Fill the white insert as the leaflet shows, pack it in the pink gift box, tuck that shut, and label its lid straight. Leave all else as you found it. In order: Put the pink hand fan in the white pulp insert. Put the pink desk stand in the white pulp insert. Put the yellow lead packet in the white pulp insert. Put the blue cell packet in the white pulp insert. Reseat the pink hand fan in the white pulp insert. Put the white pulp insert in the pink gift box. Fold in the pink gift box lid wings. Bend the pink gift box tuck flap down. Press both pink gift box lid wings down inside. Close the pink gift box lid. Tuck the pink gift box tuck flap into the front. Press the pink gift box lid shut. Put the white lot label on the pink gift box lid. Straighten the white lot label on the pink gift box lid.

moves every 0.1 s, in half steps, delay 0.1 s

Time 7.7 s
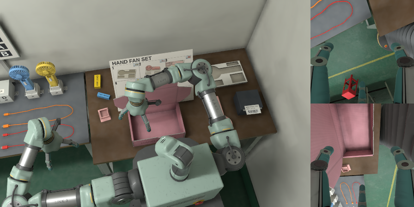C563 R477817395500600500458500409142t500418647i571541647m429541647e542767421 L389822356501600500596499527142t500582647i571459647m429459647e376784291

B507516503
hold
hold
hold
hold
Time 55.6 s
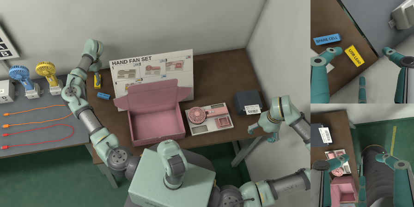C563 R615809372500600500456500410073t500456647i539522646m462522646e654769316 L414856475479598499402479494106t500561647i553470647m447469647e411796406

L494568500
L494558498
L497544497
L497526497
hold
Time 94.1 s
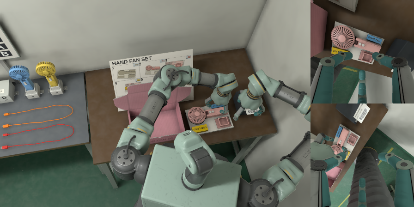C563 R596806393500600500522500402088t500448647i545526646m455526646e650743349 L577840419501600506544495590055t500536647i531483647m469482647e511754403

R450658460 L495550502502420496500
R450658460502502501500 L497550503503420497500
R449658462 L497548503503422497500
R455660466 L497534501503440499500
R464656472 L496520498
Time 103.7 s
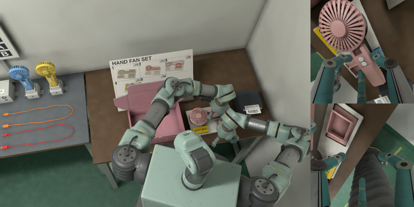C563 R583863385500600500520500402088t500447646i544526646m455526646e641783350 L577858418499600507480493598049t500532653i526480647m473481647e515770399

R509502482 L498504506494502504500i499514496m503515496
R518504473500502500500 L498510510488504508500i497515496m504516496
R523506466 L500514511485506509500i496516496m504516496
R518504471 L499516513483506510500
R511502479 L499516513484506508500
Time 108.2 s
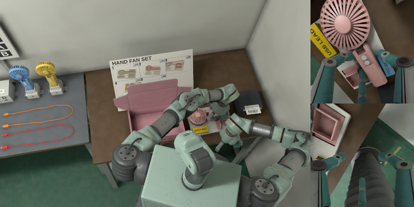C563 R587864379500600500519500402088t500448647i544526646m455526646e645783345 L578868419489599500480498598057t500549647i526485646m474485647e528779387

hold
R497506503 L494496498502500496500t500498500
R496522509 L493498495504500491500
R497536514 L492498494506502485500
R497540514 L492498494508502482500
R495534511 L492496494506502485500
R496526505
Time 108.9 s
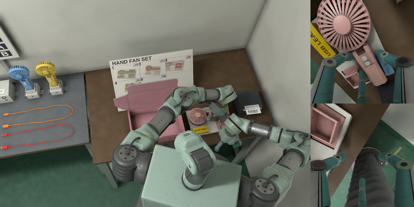C563 R587869381500600500519500402088t500448647i544526646m455526646e643786346 L578868419495600503481496598056t500547647i526485646m474485647e522778392

R497516501
L497496497501500498500
hold
hold
hold
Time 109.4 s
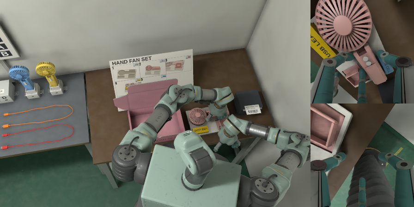C563 R587873382500600500519500402088t500448647i544526646m455526646e641788346 L577868418499600504481495598056t500547647i526485646m474485647e518777395

L496496498
hold
L498496499
L500496500
R496496498
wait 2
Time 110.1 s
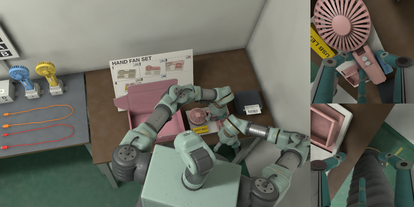C563 R587873382500600500519500402088t500448647i544526646m455526646e641788346 L578868419499600504481495598056t500547647i526485646m474485647e518777395

hold
R498498499 Lt500489499
Lt500488502
Lt500492504
Lt500492503
Lt500492503
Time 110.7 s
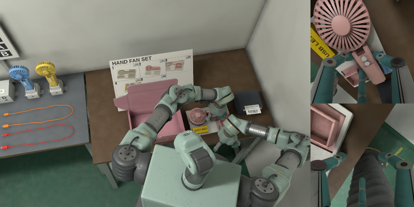C563 R587873382500600500519500402088t500448647i544526646m455526646e641788346 L578868419499600504481495598050t500538650i527484646m474484647e518777395

Lt500491502i499502500m500502499
Lt500490502i499503501
Lt500486500i498504501m500504499
Li498506501m500506499
Li498507499m500507498
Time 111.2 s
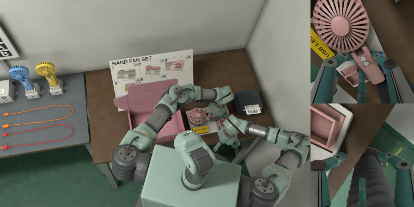C563 R587873382500600500519500402088t500448647i544526646m455526646e641789346 L578868419499600505481495598048t500534654i526483648m474483647e518777395

Li498509497m500509498
hold
hold
hold
L497500490
L498498484
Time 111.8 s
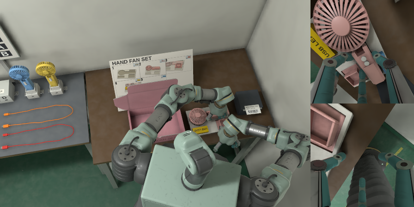C563 R587873382500600500519500402088t500448647i544526646m455526646e641789346 L578868419499600505481495598048t500535655i526485647m473485646e519777395

R497496503 L499498480
R495496507 L500498478
R495496507
hold
hold
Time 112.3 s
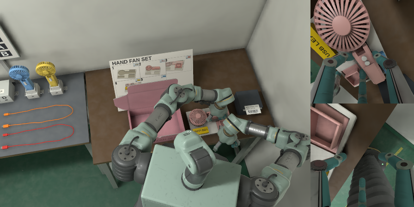C563 R587873383500600500519500402086t500450646i544526646m455526646e641788346 L578868418499600506481494598048t500537655i526486647m473486646e518777395

Rt500496500
hold
Rt500495500
Rt500494500 Lt500471492i500498500m501498501
Li500497500m502496502
Rt500493500 Lm503496502
Rt500491500 Li500503499m503502500
Li500509499m503508499
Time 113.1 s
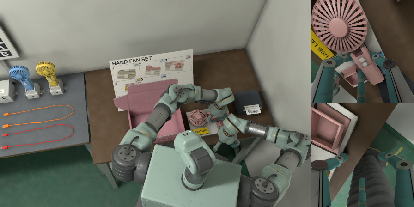C563 R587873383500600500519500402085t500452646i544526646m455526646e641788346 L578867418499600506481494598049t500530654i526479647m474479648e518777395

Rt500489500 L501500483i500514498m502513497
Li497515497m501514496
Rt500488500
Rt500487500 Li499504500m499504499
Li499506500m499505499
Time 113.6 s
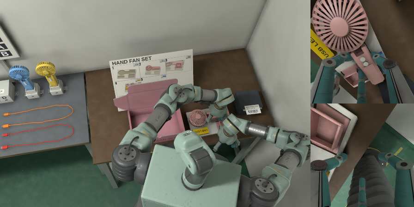C563 R587873382500600500519500402086t500451646i544526646m455526646e641789346 L578868418499600506480494598047t500533654i526483647m474483647e518777395

Rt500487500 Li499508500m500507499
Rt500486500 Li499511499m500510499
Li499514498m500513499
Rt500486500 Li499514497m501514498
Rt500486500
R498494506t500486500 L500494489
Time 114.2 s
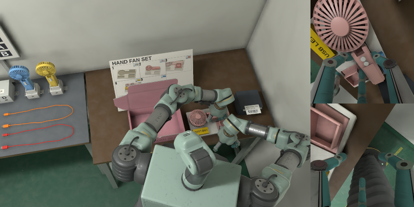C563 R587873382500600500519500402087t500449647i544526646m455526646e641788346 L578868417498600506481494598048t500534654i526484647m474485647e518777395

R498492506 L499490491
R497488507t500486499 L499486491
R498486506 L502484490
R496486505
hold
Rt500489499
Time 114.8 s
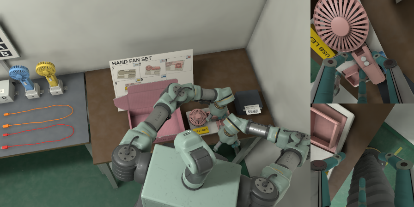C563 R587872382500600499519499402089t500446647i544526646m455526646e641788346 L578866418499600506481494598048t500535654i526484647m473485647e518776396

L501494487
Rt500490499
hold
R495492507t500490499 L501490487
R496486505t500490499 L501484487
R496476505t500490499 L500476489
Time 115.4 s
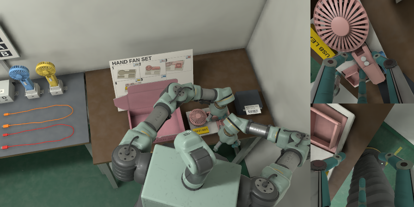C563 R587871382500600499519499402088t500447647i544526646m455526646e641788346 L578866418499600506481494598048t500535654i526484647m473485647e517775396

R498470506t500490499 L500470489
R496462505 L500460489
R494454504t500491499 L498452488
R484440496 L488440482
R467424484t500491500 L470424473
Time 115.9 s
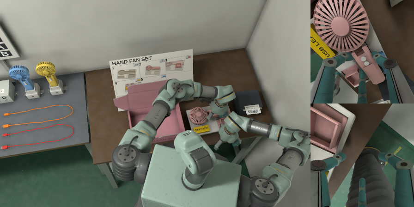C563 R586865382500600499519499402088t500448646i544526646m455526646e643785347 L577860417499600506481494598048t500535654i526484647m473485647e516772398

R449410472 L453410461496502498500
R436402465502502501500 L439402453
R430400460 L434398449
R428400460 L431398448
R421406461t500492500 L425404450497502501500
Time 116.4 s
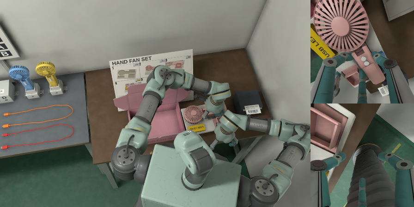C563 R577848375500600500518500402088t500448646i544526646m455526646e642778351 L568843411499600505481495598048t500535654i526484647m473485647e504758405

R410418465 L414416456
R397440477 L402438466
R385466491501502498500 L387464480498502499500
R376490503 L380490492
R373508510 L376508503
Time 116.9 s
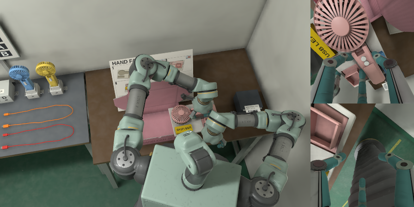C563 R556836370500600500517500402087t500448646i544526646m455526646e625774366 L547831405500600506482494598048t500535654i526484647m473485647e483746410

R373518510 L376518507497502501500
R374522511 L376522512
R377524510 L378524512497502501500
R377526510501502503500t500493500 L377524514
R378526508t500495500 L379524515
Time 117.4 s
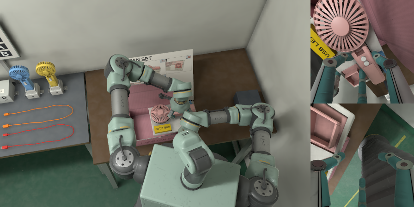C563 R534840372501600500517500401089t500445647i544526646m455526646e605779374 L525835408500600505483495598048t500534654i526484647m473485647e464747410

R378528508 L378524517i500501500m501500500
R399522504t500504500 L399520515i500502499m501500499
R436512502t500506500 L436510508i500504499m501503499
R472504499t500506500 L471502501i499512497m500511497
Li496516496m502515497
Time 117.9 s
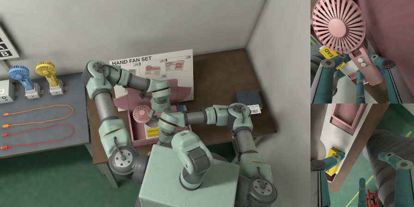C563 R513845373501600500516500401089t500446647i544526646m455526646e584783376 L505840411500600504483496599049t500528653i527478647m474477647e443749405

Li493518496m504516497
hold
R504498495 L503498497
R519502491e519494501 L519500495
R541506484e539488501 L542504493
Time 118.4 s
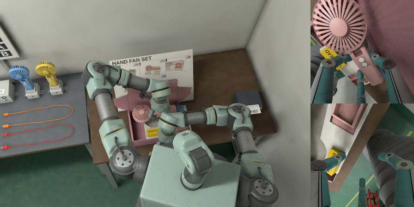C563 R513845373500600500516500401088t500448647i544526646m455526646e583783376 L505840411500600504483496599047t500530653i526480647m475480646e443749405

R561508482 L562506491501500503500
R569510481 L569506490
R561508482 L562506491500498504500
R547506485501500498500 L549502492
R528502490 L528500494
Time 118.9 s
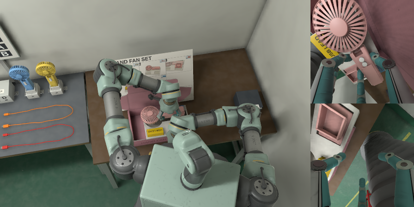C563 R525847370500600500516500401088t500448647i545526646m455526646e594782375 L517842410498600504483495598047t500530654i526480647m475480646e455751408

R513500495 L513498495
hold
hold
hold
hold
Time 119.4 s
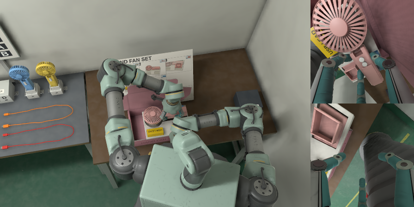C563 R527848370501600500516500401088t500448647i544526646m455526646e596782375 L518842410498600504483495598047t500530654i526480647m475480646e457752409

R503498497 L505498498
R506498496 L505498498
L505498498
hold
hold
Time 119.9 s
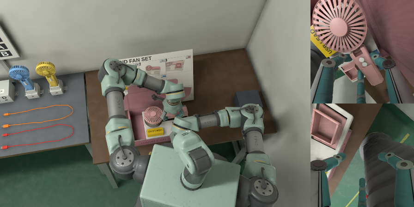C563 R527848370501600500516500401088t500448647i544526646m455526646e596782375 L519842410498600504483495598047t500530654i526480647m475480646e458752409

hold
R500514500 L500502494502500501500
R497528501 L499506491504500502500
R497534503 L497512490
R499530502 L498512495
hold
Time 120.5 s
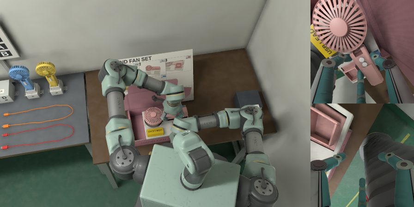C563 R527851370501600500516500401088t500448647i544526646m455526646e596784374 L519843409497600506483494598047t500530654i526480647m475480646e458753409

R500508500 L501502498
hold
hold
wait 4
R500496496
hold
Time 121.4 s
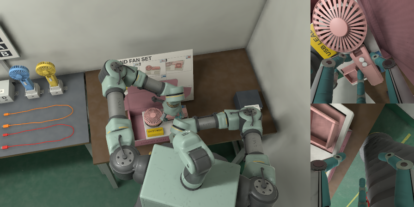C563 R527854371501600500516500401088t500448647i544526646m455526646e595786373 L519845409497600506483494598047t500530654i526480647m475480646e458754409

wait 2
R501498498 L501502498
R502498501 L501508498
L501512498
R502498501 L502510496
R502498501 L502508496
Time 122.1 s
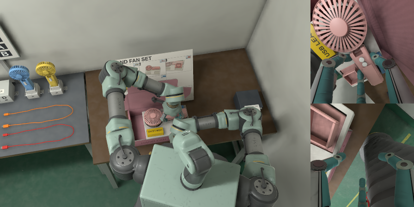C563 R527854371501600500516500401088t500448647i544526646m455526646e595786373 L519847409497600506483494598047t500530654i526480647m475480646e458755409

R500498500 L502506496
R500498500
hold
hold
hold
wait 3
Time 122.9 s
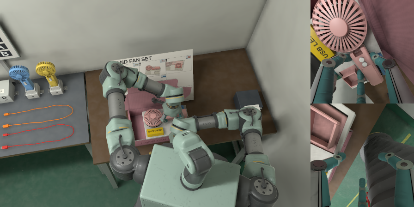C563 R526854371501600500516500401088t500448647i544526646m455526646e595786373 L519848409497600506483494598047t500530654i526480647m475480646e458756409

L499498497
Le504494502
hold
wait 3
L503498493
R501496498 L503498488
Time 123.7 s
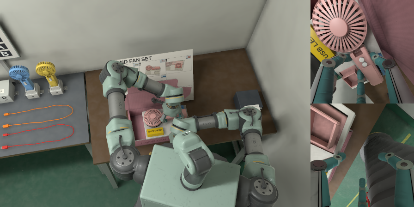C563 R526854371501600500516500401088t500448647i544526646m455526646e595786373 L519848409497600506483494598047t500530653i526480647m475480646e459755409

R502496501 L504498484
R500496504 L503498482
R500498506 L504498480
R499498508 L505498478
R500498506t500495500
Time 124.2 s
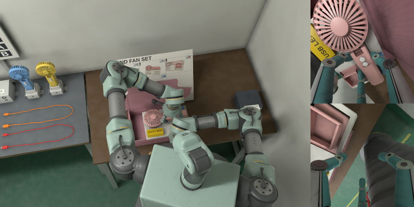C563 R526854372501600500516500401085t500452646i544526646m455526646e595786374 L519848408497600507483493598047t500532654i526483647m475482646e459755409

L502498484
Rt500491500
Rt500489500
Rt500488501
Rt500486501
Rt500485500
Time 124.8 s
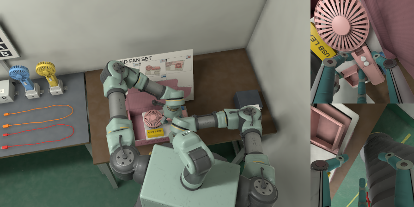C563 R526854372501600500516500401083t500454646i544526646m455526646e595785374 L519848407497600507482492598047t500534654i526484647m475484646e460755409

Rt500485500
R501496507t500484500 L502496490
R501492507t500483500 L503492488
R501488507t500483499 L503488488
R500484506t500483499 L503484488
Rt500482499 Li500501500m499501501
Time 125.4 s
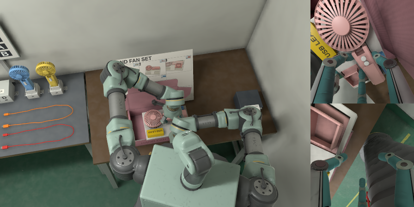C563 R526853372501600500516499401086t500451647i544526646m455526646e595785374 L519847407497600507482492598047t500535654i526485646m474485646e459755409

Lm498501502
Rt500482498
Rt500482498 Li500505500m499505501
Li500508499m500508499
Li499511498m501510497
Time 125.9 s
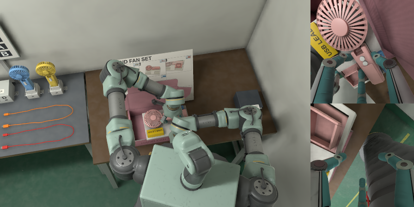C563 R527852371501600499516499401087t500449646i544526646m455526646e595784374 L519846407497600508482492598049t500533654i527482647m473482648e459754409

hold
R499500508t500482498 L503502488
R499504508 L503506488i499503499m501502499
R499508508 L503510486i499504499m501503499
R498508510 L503514486i498505498m501504498
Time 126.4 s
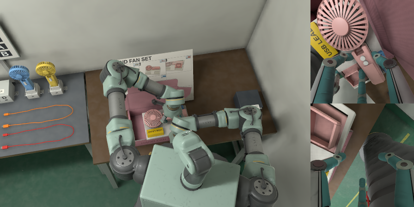C563 R527853371501600499516499401088t500448646i544526646m455526646e595785374 L519846407497600508482492598049t500534654i527483647m473483647e459755409

L502514486i498507498m502507498
R498500510 L501514487i498509498m502508497
R500498506t500483499 L501510487i499510499m502509498
R500498504 L502506490
R500498504t500483499 L501502492
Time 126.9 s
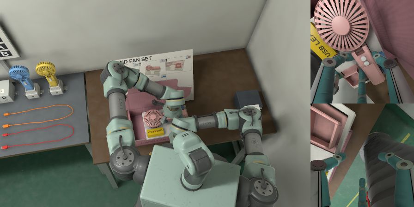C563 R527854371501600500516500401088t500448646i544526646m455526646e595786373 L519848407497600508482492598047t500535654i526485646m474485645e460756409

R500498504 L501500492
Rt500485499
Li500500501m500500502
Rt500487499
Li501501502m501502503
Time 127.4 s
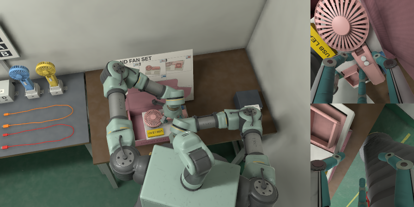C563 R527854371501600500516500401089t500446647i544526646m455526646e595786373 L519848407497600507482493598047t500534654i526484646m474484646e459755409

Rt500488499 Li501504501m500505502
Rt500489499 Li497508500m502507500
Li494512498m503511497
Rt500490499 Li493515497m502512496
Li492517495m501513496
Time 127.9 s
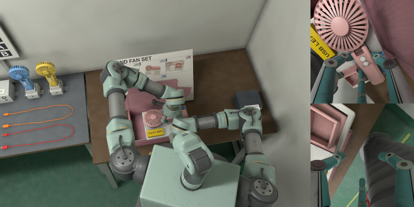C563 R527854371501600500516500401089t500446646i544526646m455526646e595786373 L519848408497600507482493598047t500533654i525483648m474483648e459755409

Rt500490499 Li491518494m501514496
Li492518494m502514496
Rt500491499 Li491518494m504514496
Rt500491500
hold
hold
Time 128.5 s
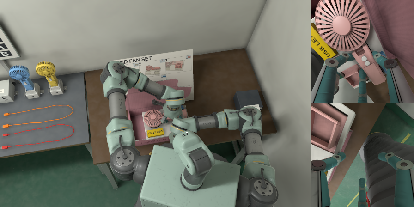C563 R527854371501600500516500401088t500447646i544526646m455526646e595786373 L519848407497600507483493598046t500536654i524486647m474486647e460756409

Rt500492500
R500496506 L501496492
R500492506 L501494492
R500490506t500492500 L501490492
R498486504t500492500 L503486493
R498484504 L504482491
R499484502t500492500 L504482491
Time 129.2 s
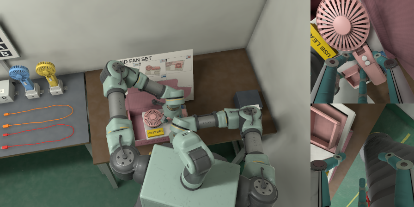C563 R526853372501600500516500401088t500448647i544526646m455526646e595785374 L519847407497600507483493598046t500537654i524487647m473487647e459755409

hold
hold
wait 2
R498496506 L501496492
R491496507501500503500t500492499 L494496493
R482496508 L487494495499500502500
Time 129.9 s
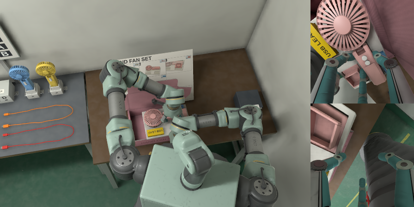C563 R526851372501600500516500401087t500449647i544526646m455526646e595784374 L519846407497600507483493598046t500537654i524487647m474487647e459754409

R472498510503500503500 L475494498
R462498513 L467494502
R455498514503500503500t500490500 L460496503499502502500
R453498515t500490500 L459494505
R453498515503500503500 L459494505501502503500
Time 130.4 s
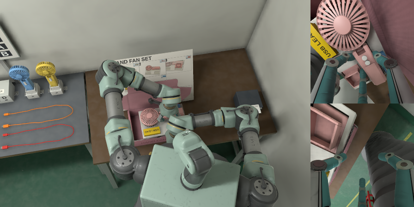C563 R520851373499600500516500401086t500450646i544526646m455526646e589785375 L513846408496600507483492598046t500537654i524487647m474487647e453753408

R458498513t500489500 L464494504
R465498512503500503500 L469494502
R475498509 L478496500499500502500
L488496497
hold
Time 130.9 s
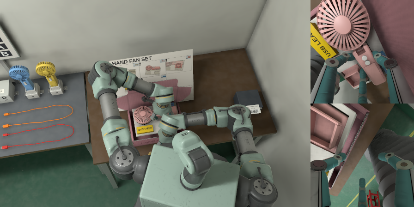C563 R513851375498600501516501401087t500449646i544526646m455526646e584785375 L506845410495600508484491598046t500537654i524487647m474487647e448752407

hold
R498496504
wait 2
R498504504504500502500 L501500492
R498512506 L501506492501500503500
R497524507504500502500 L501518492
